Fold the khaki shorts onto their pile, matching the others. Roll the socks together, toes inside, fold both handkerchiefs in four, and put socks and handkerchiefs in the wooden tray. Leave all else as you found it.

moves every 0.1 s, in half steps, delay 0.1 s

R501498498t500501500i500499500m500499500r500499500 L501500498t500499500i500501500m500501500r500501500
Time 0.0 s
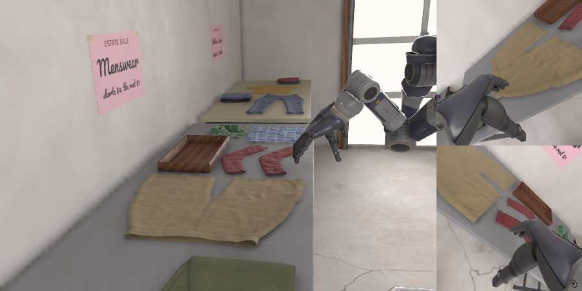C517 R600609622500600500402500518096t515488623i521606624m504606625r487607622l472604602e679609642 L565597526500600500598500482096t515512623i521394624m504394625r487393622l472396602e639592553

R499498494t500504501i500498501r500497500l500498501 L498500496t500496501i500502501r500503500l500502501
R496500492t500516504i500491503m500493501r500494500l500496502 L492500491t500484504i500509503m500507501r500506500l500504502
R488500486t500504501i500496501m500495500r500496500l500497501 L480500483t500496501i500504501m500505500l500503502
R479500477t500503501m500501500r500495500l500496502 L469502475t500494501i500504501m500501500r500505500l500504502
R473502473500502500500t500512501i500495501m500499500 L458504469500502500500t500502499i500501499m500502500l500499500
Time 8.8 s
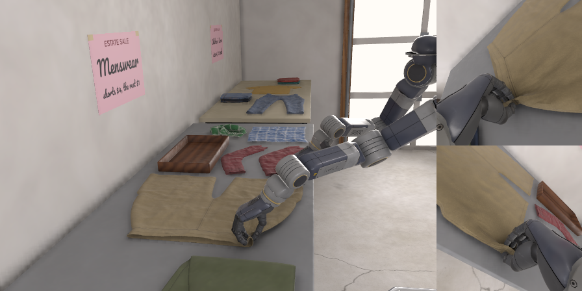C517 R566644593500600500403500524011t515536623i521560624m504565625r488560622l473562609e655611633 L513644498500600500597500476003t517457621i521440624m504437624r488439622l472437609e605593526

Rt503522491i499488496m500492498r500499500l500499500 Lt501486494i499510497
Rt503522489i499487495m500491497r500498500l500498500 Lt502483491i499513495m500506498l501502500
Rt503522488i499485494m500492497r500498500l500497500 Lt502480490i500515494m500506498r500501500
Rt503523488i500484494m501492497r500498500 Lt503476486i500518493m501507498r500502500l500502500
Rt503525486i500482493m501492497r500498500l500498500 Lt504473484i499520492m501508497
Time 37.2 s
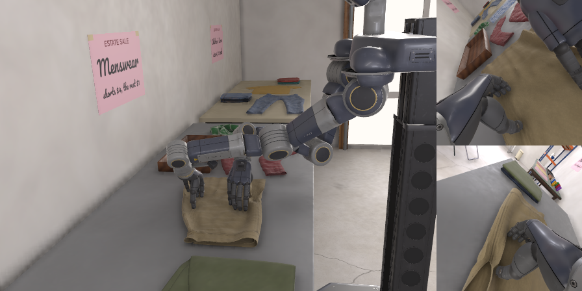C517 R513643554499600498478498402070t515504624i521590625m504589625r488590622l472592608e585618601 L472644563500600503478503402070t515495624i521411625m504410626r488410622l473409608e537588540

R502506501
hold
hold
Rt500504500i500498500m500499500r500494500l500494501 Lt500496500i500503500m500501499r500506500l500506501
Rt500512500i499494500m500497500 Lt500489500i500506500m500503499
Rt501519499i499491500m500495500 Lt501483499i500509500m500505499r500505500
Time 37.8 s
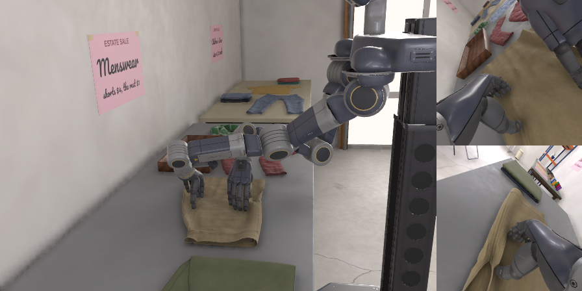C517 R513644554499600498478498402069t515505624i521589625m504589625r488587622l473588609e585618601 L472644563500600502478502402069t515495624i521412625m504411625r488413622l473413609e537588540

Rt501519499i500491500m500494500r500497500l500498500 Li500508500m500505500r500504500l500502500
Ri500493500m500494500r500495500l500496500 Li500507500m500505500r500505500l500504500
Rt500507500i500495500m500493500r500492500l500493500 Lt500494500i500505500m500505501r500507500l500506500
Rt500503500m500495500r500495500l500496500 Lt500497500i500503500r500504500
Rt500497500i500501500m500499500r500501500l500501500 Lt500502500i500499500m500501500r500499500l500499500
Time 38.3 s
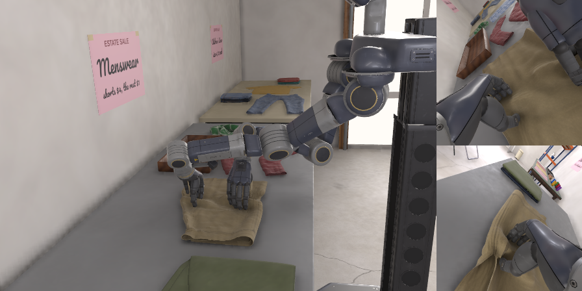C517 R513644554499600498478498402044t515521624i521579626m504580625r488578622l473580609e585618601 L472644563500600502478502402047t515482624i521421625m504419625r488422622l473421609e537588540

R503506500t500491500i500504500m500503500r500506500l500506500 Lt500507500i500496500m500498500r500494500l500494500
Rt500489501i500505500m500504500r500507500l500506500 Lt500508500i500495500m500497500r500494500l500493500
Rt500489501i500505500m500504500 Lt500508501i500495500r500496500
Rt500491500 Lt500507501i500496500
Rt500492500i501503500m500502500 Lt500506500i500497500m500499500
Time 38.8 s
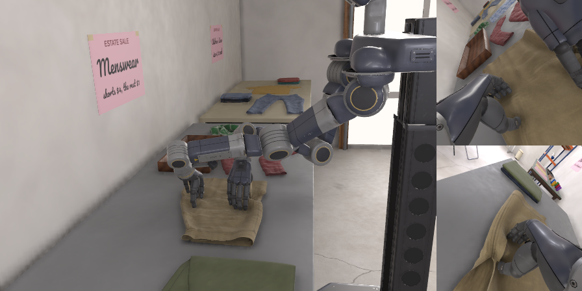C517 R513644554499600498478498402056t515512624i521584626m504584625r488585622l472586609e585618601 L472644563500600503478502402057t515489624i521417625m504416625r488416622l472413609e537588540

Rt500493500 Lt500505500
Rt500503500i500499500m500499500r500494500l500495500 Lt500497500i500501500m500501500r500505500l500506500
Rt500512500i500495500m500497500 Lt501489500i500506500m500503500
Rt501522498i499490500m500494500 Lt501481498i500510499m500505499
Rt502527495i500487498m500493499 Lt502477497i499511499m500506499r500502500
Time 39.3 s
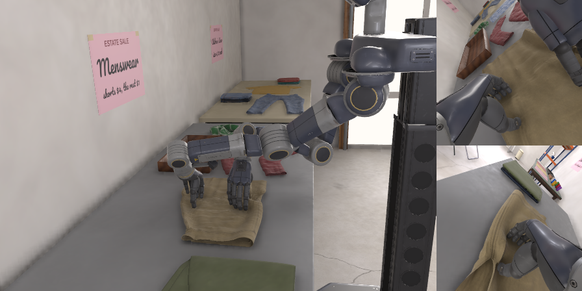C517 R513644554499600498478498402054t515513624i521582626m504583625r488580622l472582609e585618601 L472644563500600502478502402054t515487624i521419625m504416625r488420622l472419610e537588540

Rt502522495i500488498m500493499r500496500l500496500 Lt501482497i499510499m500507499r500504500l500504500
Rt501510498i500492499m500493499r500493500l500493500 Lt500492499i500506500m500506500r500506500l500506500
Rt500499501i500496500m500495500r500493500l500492500 Lt500500501m500505500r500507500l500507500
Rt500496502i500498500r500494500l500494500 Lt500503501r500506500l500506500
Rt500495502i500499500m500499501r500497500l500498500 Lt500503501i500501500r500503500l500503500
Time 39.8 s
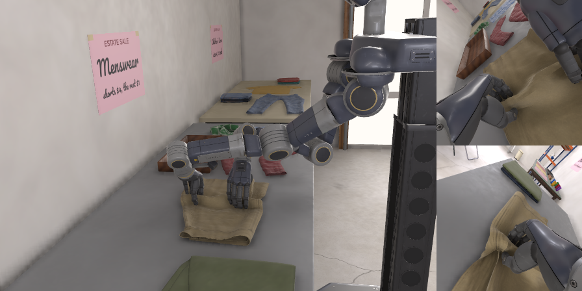C517 R513644554499600497478497402025t516533622i521571624m504574624r488572622l472574609e585618601 L472644563500600503478503402028t516470623i521429625m504425624r488428622l472426609e537588540

Rt499491502i500503501m500502501r500503500l500503500 Lt500508502i500497501m500499501r500498500l500497500
Rt499485502i500506501m500505501r500508500l500508500 Lt499513502i500493501m500496501r500493500l500492500
Rt499485502i500507501r500508500l500508500 Lt499514501i500492501m500496501r500492500l500492500
Rt499486501i500506500m500504500 Lt500512500i500493500m500497500
Rt500488501i500505500m500503500 Lt500510500i500495500m500498500
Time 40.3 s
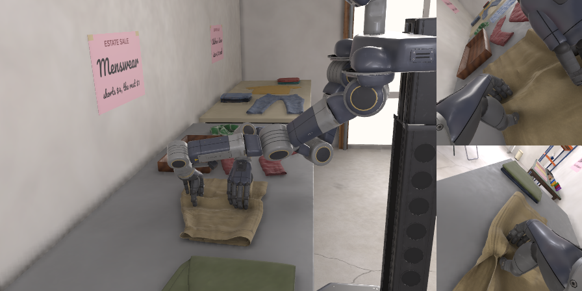C517 R513644554499600497478497402042t515521624i521577626m504578625r488578622l472580610e585618601 L472644564500600503478503402044t515481624i521423626m504421625r488422622l472420610e537588540

Rt500490500 Lt501508500
Rt500492500m501501500
Rt500504500i500498500r500496500l500495500 Lt501497500i500501500m500501500r500505500l500505500
Rt501515499i500494500m500497500 Lt501486499i500506499m500503499
Rt502525496i500488499m500494499 Lt502477497i500511499m500506499
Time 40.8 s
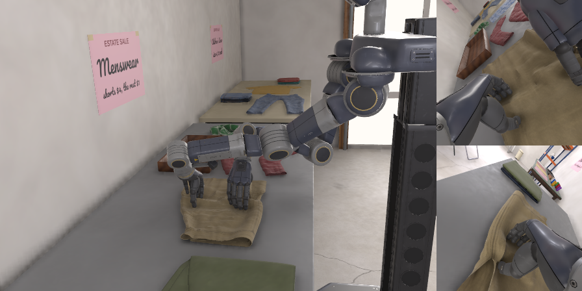C517 R513644554499600498478498402047t515517624i521578625m504580625r488576622l472577610e585618601 L472644563500600502478502402047t515483624i521422625m504420625r488425622l472423610e537588540

Rt502529493i500486498m500492499 Lt502474494i500513498m500507499
Rt502519495i500488498m500492499r500496499l500497500 Lt501480495i500511498m500507499r500503500l500503500
Rt500506499i500493499r500493499l500494500 Lt500493499i500507499m500506500r500506500l500506500
Rt500498502 Lt500501501i500503500r500506500
Rt499493503i500499500m500500501r500498500l500498500 Lt499507503i500500501m500501501r500502500l500502500
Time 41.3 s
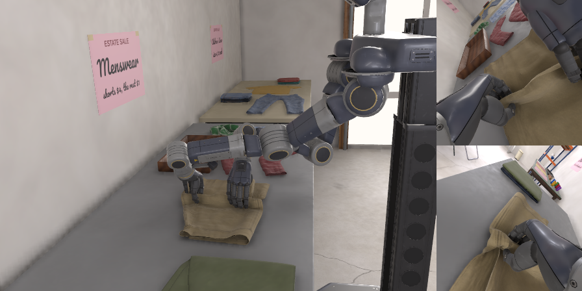C517 R513644554499600497478497402014t516539620i521568624m504570624r488569621l472571610e585619601 L472644563500600503478503402014t516461620i521434624m504430624r488431622l472429610e537588540

Rt499487503i500503500m500502501r500503500l500503500 Lt499513503i500495501m500498501r500497500l500497500
Rt499483503i500506501m500504501r500505500l501505500 Lt499517503i500493501m500496501r500495500l500495500
Rt499484502 Lt499515502i500492501l501495500
Rt499486502i500505501m500503501 Lt500512502i500494501
Rt500489502 Lt500509501i500495500m500499500
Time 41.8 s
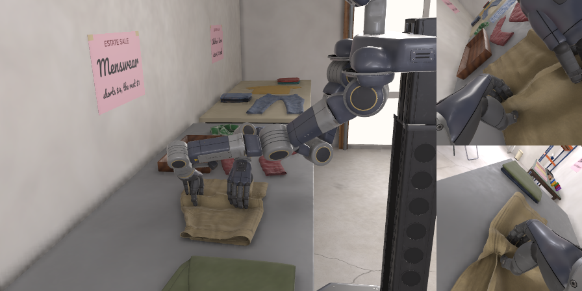C517 R513644554499600497478497402034t515524623i521572625m504574625r488573621l473575610e585618601 L472644563500600503478503402035t515477624i521428625m504426625r488427622l473424610e537588540

Rt500491501i500503500 Lt500508501i500496500
Rt500497500i500501500r500498500l500498500 Lt500502500i500498500r500502500l500502500
Rt501507499i500496499m500498499r500495500l500495500 Lt501492499i500504500m500502500r500505500l500505500
Rt501515498i500492499m500496499 Lt501481496i500510499m500505499
Rt502524495i500488498m500494499 Lt502471492i500515497m500508498
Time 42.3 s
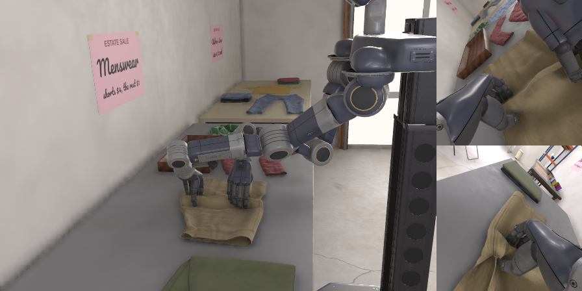C517 R513644554499600498478498402036t515522624i521572625m504574625r488570621l473572610e585618601 L472644563500600502478502402036t515477624i521427625m504426625r488430622l473427610e537588540

Rt503527491i500486497m500493498 Lt502474492i499514497m501508498r500502500l500502500
Rt502519494m500493499r500497500l500497500 Lt501486496m500506499r500503500l500504500
Rt500505499i500494499m500497500r500495500l500495500 Lt500498500i500505499m500503500r500504500l500505500
Rt500498502i500496500 Lt500502501i500503500r500505500l500505500
Rt500497501i500497500m500499500 Lt500503501i500502500m500501500r500503500l500502500
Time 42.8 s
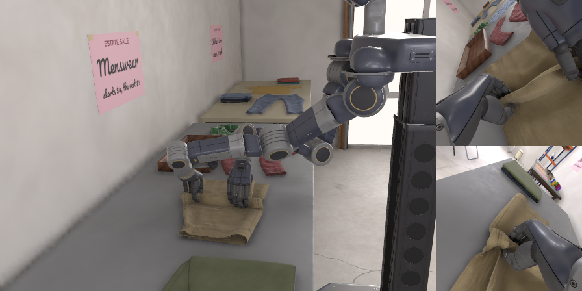C517 R513644554499600497478497402009t516541620i521564624m504566624r488565621l473567610e585619601 L472644563500600503478503402008t516458620i521436624m504434624r488434622l473433610e537588540

Rt499493502i500500501m500500501r500501500l500501500 Lt500507503i500499501m500500501r500500499l500499500
Rt499488503i500504501m500502501r500504500l500504500 Lt499512503i500496501m500498501r500496499l500496500
Rt499487503i500505501l500505500 Lt499513503i500495501m500498501l500495500
Rt500489503m500502501 Lt499512502i500495501m500497501r500497500
Rt500490502i500504501 Lt500509502i500496501
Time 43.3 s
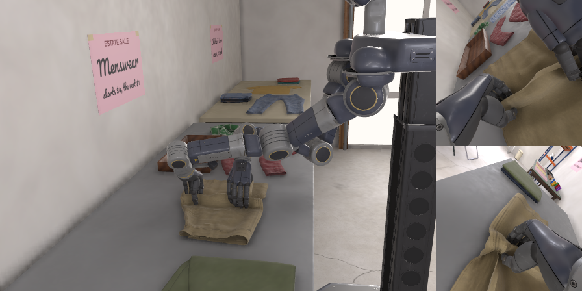C517 R513644554499600497478497402023t515530624i521567625m504568625r488568621l473571610e585618601 L472644563500600503478503402024t515471624i521433625m504432625r488432621l473430610e537588540

Rt500493501i500501500m500499500r500499500l500499500 Lt500503501i500499501m500501500r500501500l500501500
Rt500494501m500498500 Lt500497500m500501500r500505500l500506500
Lt501491498i500504499m500503499
Rt500501500i500498500r500495500l500494500 Lt501487497i500506498m500504499r500504500
Rt501508498i500496499m500498499 Lt501491498i500504499
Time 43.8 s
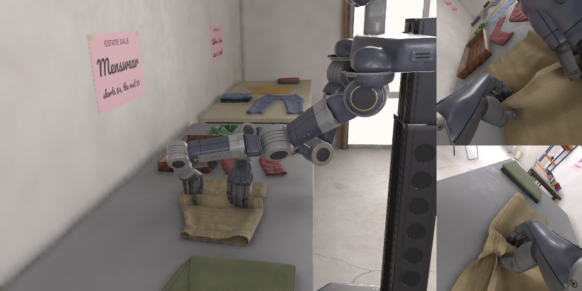C517 R513644554499600498478497402026t515526624i521567625m504568626r488567621l473569610e585618601 L472644563500600503478503402020t515468623i521434625m504433625r488436621l472435610e537588540

Rt501513497i500494499m500497499 Lt500497500m500502500
Rt502518494i500491497m500495498r500498500 Lt500495499i500504500m500502500r500501500l500502500
Rt502520493i500489497m500494498 Lt500494498i500504499m500503499r500502500
Rt503522491i499486496m500493498r500498500l500499500 Lt501488496i500508498m500505499r500503500l500502500
Rt502519492l500498500 Lt501490497i500506498l500502500
